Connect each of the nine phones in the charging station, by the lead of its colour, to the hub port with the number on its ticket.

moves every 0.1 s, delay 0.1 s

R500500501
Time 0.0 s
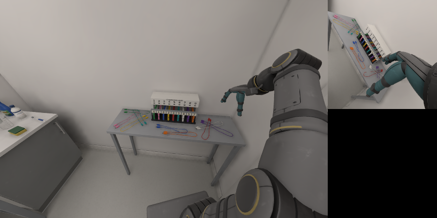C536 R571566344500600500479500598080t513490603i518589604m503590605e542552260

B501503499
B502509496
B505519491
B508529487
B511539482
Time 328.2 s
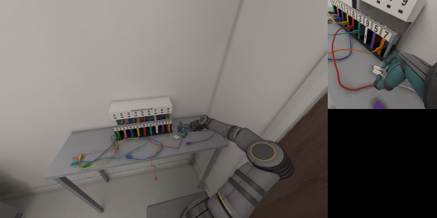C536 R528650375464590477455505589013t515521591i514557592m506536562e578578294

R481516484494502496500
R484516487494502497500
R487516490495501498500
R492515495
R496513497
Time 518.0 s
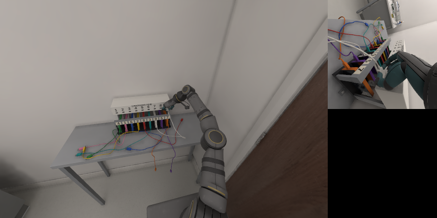C536 R506618409487590541403496477005t515526590i515551592m506538553e553598325

R502499503
R502500503500498499500t500508497i502492496
R500500503500498499500t500509497i502491495
R499500503501498498500t500511496i502489494
R499500503t501512495i502488493
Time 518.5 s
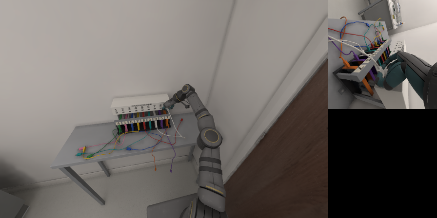C536 R507618410487590541403498474005t515526590i516550591m506538553e549597327

R499501503501499499500t501513494i502487493
Rt501514493i502487492
hold
hold
hold
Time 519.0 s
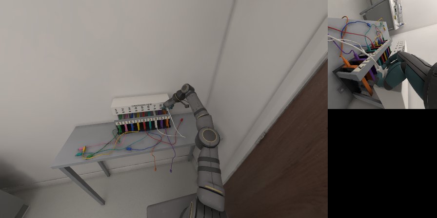C536 R506618411487590542404499473005t516526591i515550591m506538553e548597327

hold
hold
hold
hold
hold
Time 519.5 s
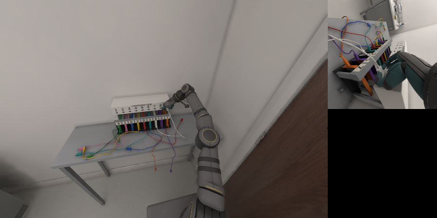C536 R506618411487590542404499473005t516526591i515550591m506538553e548597327

hold
hold
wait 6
R500500500
R501500498499501500500
R501500497499504501500
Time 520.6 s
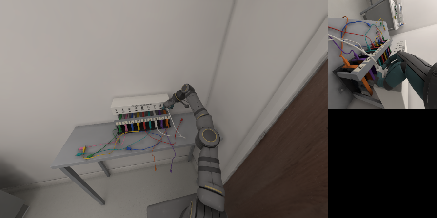C536 R507618410487590542404499473005t516526591i515550591m506538553e549597327

R501500498499507502500t499512494i502488493
R501499500500506502500t498508497i501492496
Rt498506497i501493496
R500499502
R499500502
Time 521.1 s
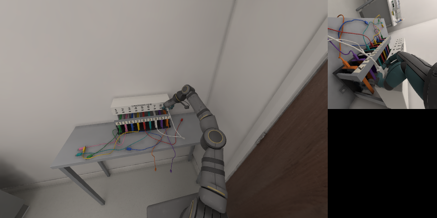C536 R507618410489590542402497480005t514526591i515550592m506538553e553597325

R499500503
R499500504t500508497
Rt500510496i502491495
Rt500511495i502490494
Rt500513495i502489494
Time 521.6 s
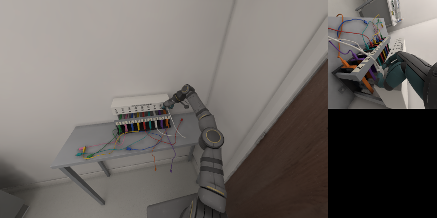C536 R507618411489590542402497480006t514526590i515550591m506538553e551597326

Rt501514494i502488493
Rt501515493
Ri502487492
hold
hold
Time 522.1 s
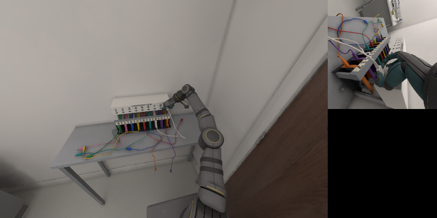C536 R507618411489590542402497480005t514526590i520550591m506538553e551597326

hold
hold
hold
hold
hold
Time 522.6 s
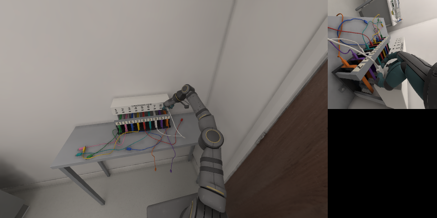C536 R507618411489590542402497480005t514526591i520550591m506538553e551597326

Rt502514493i498488493
hold
hold
hold
hold
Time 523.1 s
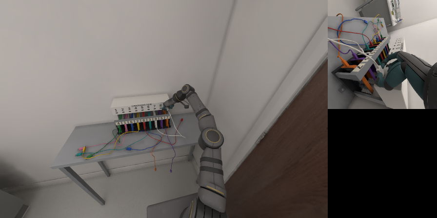C536 R507618411489590542402497480005t515526591i519550591m506538553e551597326

Rt503514493
hold
hold
hold
hold
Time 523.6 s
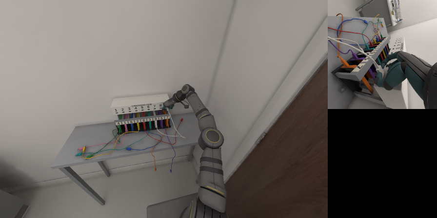C536 R507618411489590542402497480005t516526591i519550591m506538553e551597326

hold
hold
hold
hold
hold
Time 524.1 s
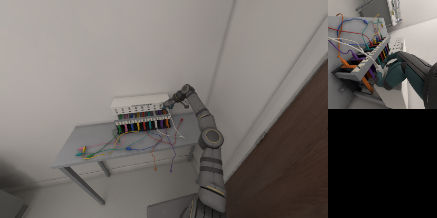C536 R507618411489590542402497480005t516526591i519550591m506538553e551597326

hold
hold
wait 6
Rt503515493i499487492
hold
hold
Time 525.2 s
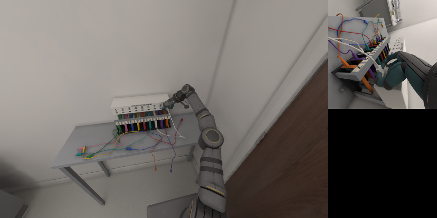C536 R506618411489590542402497480005t517526591i518550592m506538553e551597326

R501501500
R502500499
hold
R502500500t502511495i500490495
R501500501t501507497i499494497
